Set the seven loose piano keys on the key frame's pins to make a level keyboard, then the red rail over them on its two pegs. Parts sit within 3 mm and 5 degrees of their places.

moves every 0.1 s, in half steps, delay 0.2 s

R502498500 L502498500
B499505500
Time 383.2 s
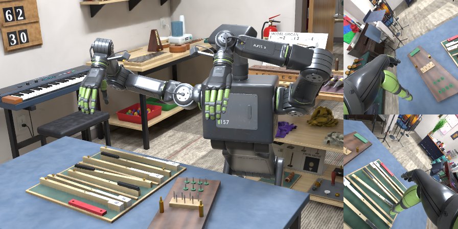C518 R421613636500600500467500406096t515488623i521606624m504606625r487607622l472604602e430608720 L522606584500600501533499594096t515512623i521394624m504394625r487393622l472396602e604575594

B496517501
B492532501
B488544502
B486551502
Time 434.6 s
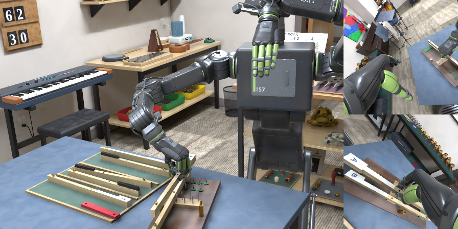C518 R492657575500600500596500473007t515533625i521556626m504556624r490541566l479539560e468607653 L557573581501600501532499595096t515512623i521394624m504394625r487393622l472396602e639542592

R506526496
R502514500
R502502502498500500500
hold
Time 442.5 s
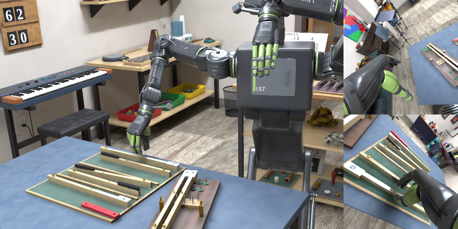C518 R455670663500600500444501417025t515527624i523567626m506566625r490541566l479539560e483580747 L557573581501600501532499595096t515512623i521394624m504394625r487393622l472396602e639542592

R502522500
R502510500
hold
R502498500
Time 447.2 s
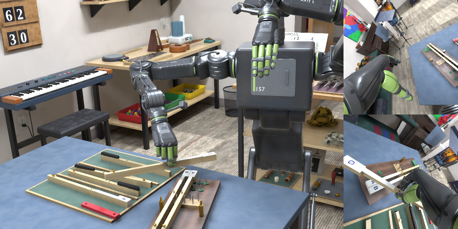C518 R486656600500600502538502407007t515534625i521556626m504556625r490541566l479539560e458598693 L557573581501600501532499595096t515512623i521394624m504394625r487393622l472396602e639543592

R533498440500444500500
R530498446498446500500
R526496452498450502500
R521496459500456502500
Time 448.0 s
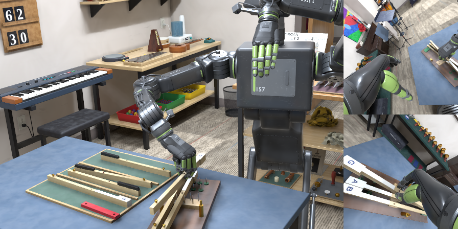C518 R498656575499600500593501463007t515534625i521556626m504556625r490541566l479539560e467606654 L557573581501600501532499595096t515512623i521394624m504394625r487393622l472396602e639542592

R516516475
R511524483500498500500
R504524494
R502514502
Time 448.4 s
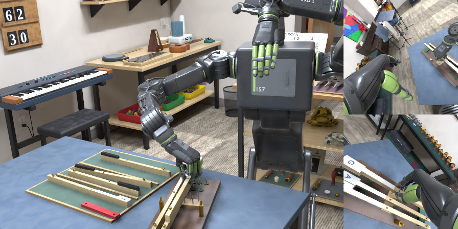C518 R500659570498600500596502471007t515534625i521556626m504556625r490541566l479539560e471608648 L557573581501600501532499595096t515512623i521394624m504394625r487393622l472396602e639542592

R502502502
hold
hold
hold
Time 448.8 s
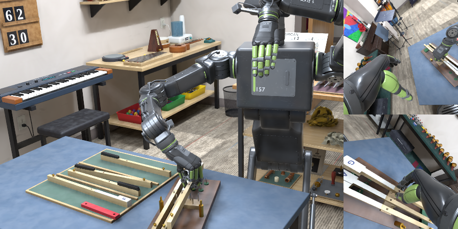C518 R500662570499600500596501471007t515534625i521556626m504556625r490541566l479539560e471609647 L557573581501600501532499595096t515512623i521394624m504394625r487393622l472396602e639542592

R504498502
R504500502
R502502504
R502502504500502502500e498494502
R504504502
R504504500500500500500
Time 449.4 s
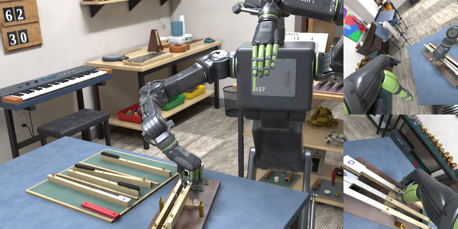C518 R500663570498600500596502471007t515534625i521556626m504556625r490541566l479539560e471609648 L557573581501600501532499595096t515512623i521394624m504394625r487393622l472396602e639542592

R504506500502500498500
R502504500
hold
R502498502
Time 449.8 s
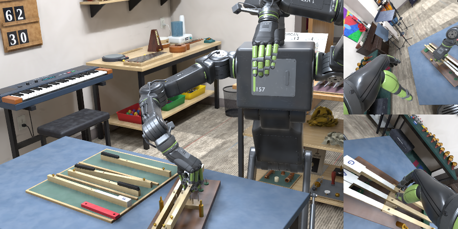C518 R500664570498600501596502471007t515534625i521556626m504556625r490541566l479539560e471609647 L557573581501600501532499595096t515512623i521394624m504394625r487393622l472396602e639542592

hold
hold
hold
hold
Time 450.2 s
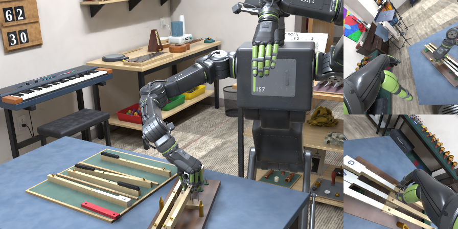C518 R500665570499600501596502470007t515534625i521556626m504556625r490541566l479539560e472609647 L557573581501600501532499595096t515512623i521394624m504394625r487393622l472396602e639542592

hold
hold
R502498502
hold
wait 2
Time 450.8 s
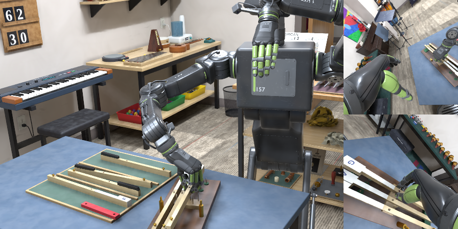C518 R500665570499600501595502470007t515534625i521556626m504556625r490541566l479539560e472609647 L557573581501600501532499595096t515512623i521394624m504394625r487393622l472396602e639542592

R504496502500500502500
R504498504500500504500
R504500504498500504500
R504500502496498502500
R502504502496498502500
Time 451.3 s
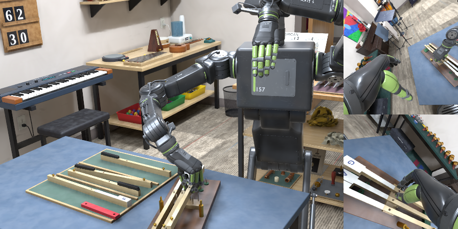C518 R501665570497600501595503470007t515534625i521556626m504556625r490541566l479539560e471609648 L557573581501600501532499595096t515512623i521394624m504394625r487393622l472396602e639542592

R502504502
R502504502498500500500
R502504502498500500500
R502504502498500502500
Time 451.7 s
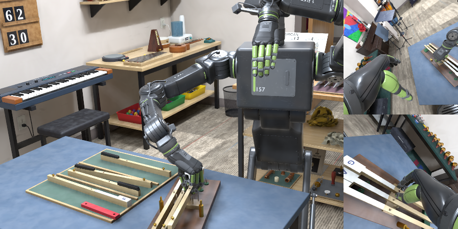C518 R501666571496600499596503471007t515534625i521556626m504556625r490541566l479539560e471609649 L557573581501600501532499595096t515512623i521394624m504394625r487393622l472396602e639542592

R502504502
R502504502
hold
hold
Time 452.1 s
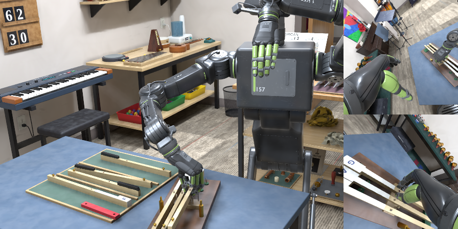C518 R501668571496600497596503471007t515534625i521556626m504556625r490541566l479539560e471610649 L557573581501600501532499595096t515512623i521394624m504394625r487393622l472396602e639542592

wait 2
Rt499502499i500500499m500501500
Rt501500500i500499500m500499500
Rt500498500i500502500m500502500
Rt500496500i499503500m500503500
Rt500495499i500507499m500506499
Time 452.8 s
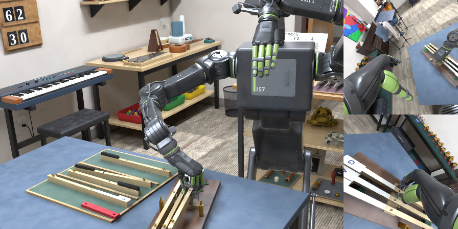C518 R501668571496600497596503471010t515533625i521557626m504558625r490541566l479539560e471610649 L557573581501600501532499595096t515512623i521394624m504394625r487393622l472396602e639542592

Rt500498499i502506499m501505500
Ri503503500m502502500
Rt501500500
Rt500501500
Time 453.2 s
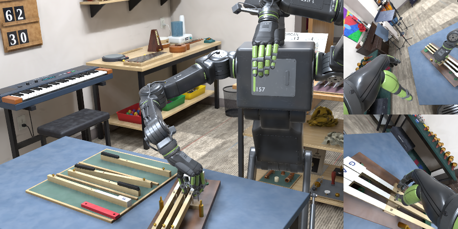C518 R501668571496600497596503471018t515530624i521563625m504563625r490541566l479539560e471610649 L557573581501600501532499595096t515512623i521394624m504394625r487393622l472396602e639542592

hold
Rt500501500
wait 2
R502472502t500496500i501504500m500504500
R500450502498502500500
R494450504498510500500
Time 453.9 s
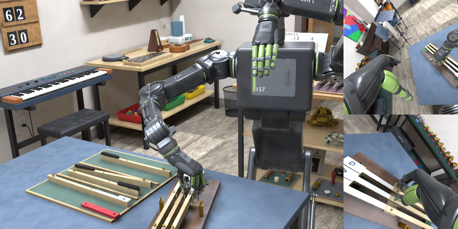C518 R501668571496600497596503471017t515531624i523563626m506563625r490541566l479539560e471610649 L557573581501600501532499595096t515512623i521394624m504394625r487393622l472396602e639542592

R487464507500518500500
R471474512502526500500
R455482517502532498500
R438490521500538498500e474484548
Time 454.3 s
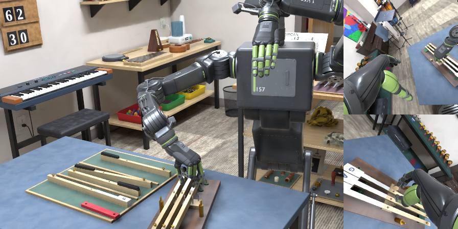C518 R498659571496600497593503462025t515527624i524567626m506567625r490541566l479539560e467606654 L557573581501600501532499595096t515512623i521394624m504394625r487393622l472396602e639542592

R428494525500544500500
R418496530500552500500
R411498531500556498500
R405498533500560498500
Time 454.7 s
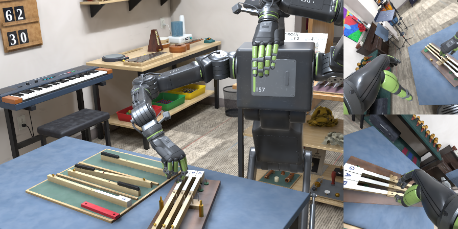C518 R486657575496600499580503440025t515527624i524567626m506567625r490541566l479539560e463604662 L557573581501600501532499595096t515512623i521394624m504394625r487393622l472396602e639543592

R403498533500562500500
R401500533498560500500
R401504533498560500500
R401510535500562500500e495486538
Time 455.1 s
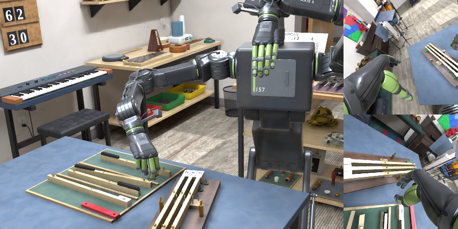C518 R462657583497600501541502409025t515527624i524567626m506567625r490541566l479539560e458601679 L557573581501600501532499595096t515512623i521394624m504394625r487393622l472396602e639543592

R405514535500562498500
R407514533498560500500
R409518531500556500500
R418512528498552500500
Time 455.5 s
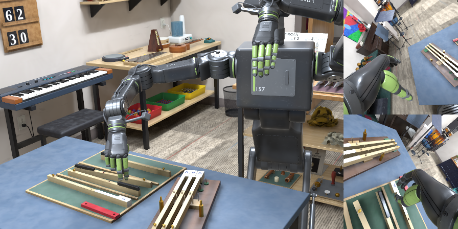C518 R443659589499600501501501400025t515527624i524567626m506567625r490541566l479539560e458599685 L557573581501600501532499595096t515512623i521394624m504394625r487393622l472396602e639542592

R428510527498548500500
R438508523500540502500
R448508518500534502500
R461506513500526500500
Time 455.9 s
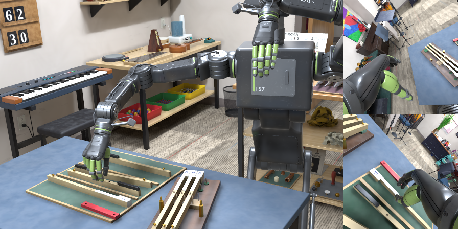C518 R424663595500600500462500407025t515527624i524567626m506567625r490541566l479539560e458600688 L557573581501600501532499595096t515512623i521394624m504394625r487393622l472396602e640542592

R469502512500520500500
R483498507500512502500
hold
hold
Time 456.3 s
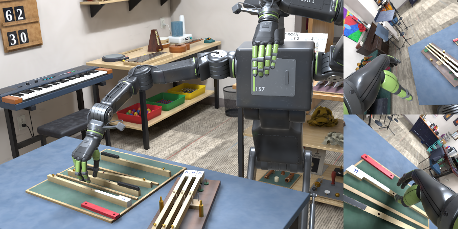C518 R414665598500600500444501417025t515527624i524567626m506567625r490541566l479539560e458601687 L557573581501600501532499595096t515512623i521394624m504394625r487393622l472396602e640542592

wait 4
R504496500
hold
hold
hold
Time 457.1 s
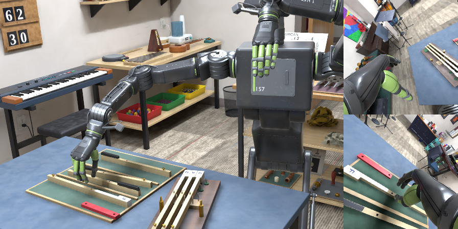C518 R414665599500600500443500418025t515527624i524567626m506567625r490541566l479539560e458601687 L557573581501600501532499595096t515512623i521394624m504394625r487393622l472396602e640542592

R504516502i500499500
R506536502
R506544502
R504540500498500500500
R502532502e501506488
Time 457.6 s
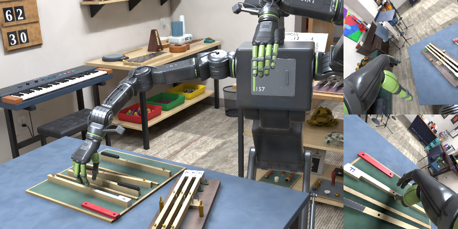C518 R414669599500600500443500418025t515527624i524566626m506567625r490541566l479539560e458602686 L557573581501600501532499595096t515512623i521394624m504394625r487393622l472396602e640542592

R502522502500500500500
R502508500
hold
hold
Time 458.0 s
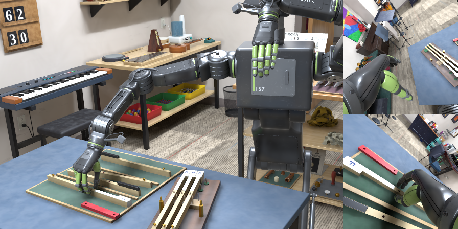C518 R414677599500600500443500418025t515527624i524566626m506567625r490541566l479539560e458604684 L557573581501600501532499595096t515512623i521394624m504394625r487393622l472396602e640542592

hold
Rt501510500i497494500m498493501
hold
Ri498494500m498492500
Rt500505500i499494500m500495499
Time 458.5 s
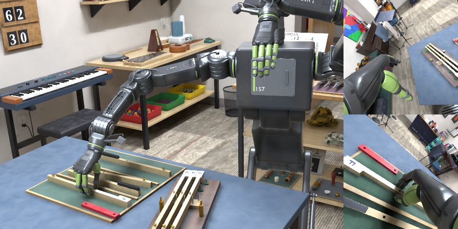C518 R414677599500600500443500418017t515531625i522564626m505564626r490541566l479539560e458604684 L557573581501600501532499595096t515512623i521394624m504394625r487393622l472396602e640542592

Rt500504500m500495499
Rt500506499i499492498m501493497
Rt500507498i499490497m500492497
Rt500509497m500491496
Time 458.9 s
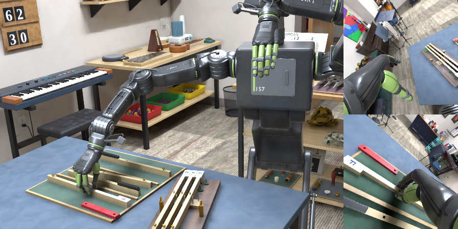C518 R414677599500600500443500418009t515534625i521559627m504559626r490541566l479539560e458604684 L557573581501600501532499595096t515512623i521394624m504394625r487393622l472396602e640542592

Rt500511496m500491495
Rt500512496m501493496
hold
hold
R504478502
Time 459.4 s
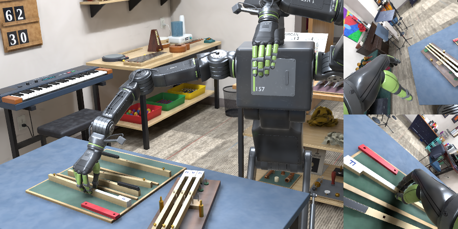C518 R414677599500600500443500418008t515533625i520556626m504555625r490541566l479539560e458604684 L557573581501600501532499595096t515512623i521394624m504394625r487393622l472396602e640542592

R504460502
R502442500
R502432500
R502432502
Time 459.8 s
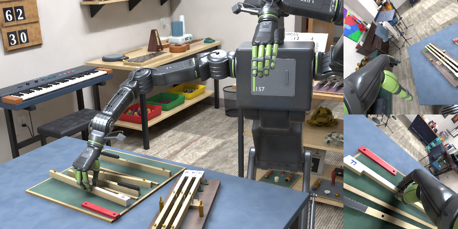C518 R414674599500600500443500418008t515533625i520556626m504555625r490541566l479539560e458602685 L557573581501600501532499595096t515512623i521394624m504394625r487393622l472396602e640542592

R504442502
R504466502
hold
R502496500
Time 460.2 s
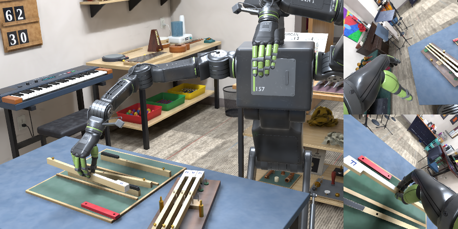C518 R414661599500600500443500418008t515533625i520556626m504555625r490541566l479539560e458599688 L557573581501600501532499595096t515512623i521394624m504394625r487393622l472396602e640542592

hold
hold
hold
R516494497500492500500
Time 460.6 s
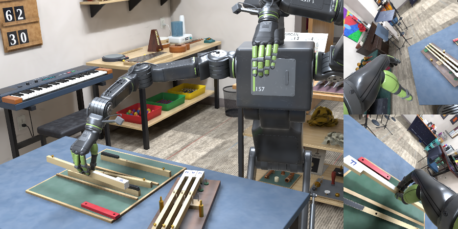C518 R414659599500600500443500418008t515533625i520556626m504555625r490541566l479539560e458598688 L557573581501600501532499595096t515512623i521394624m504394625r487393622l472396602e640542592

R531490492500482500500
R541488487500476500500
R551488486500470498500
R561488483502464498500
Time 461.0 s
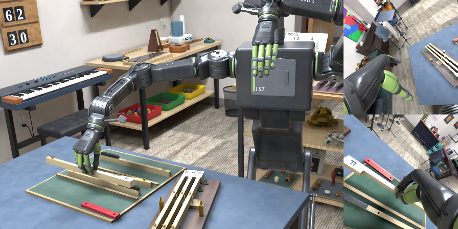C518 R418659597500600500450500414008t515533625i520556626m504555625r490541566l479539560e458598689 L557573581501600501532499595096t515512623i521394624m504394625r487393622l472396602e640542592

R568486479502458500500
R578488476502452500500
R586492474502448498500
R588494473502448498500e502504476
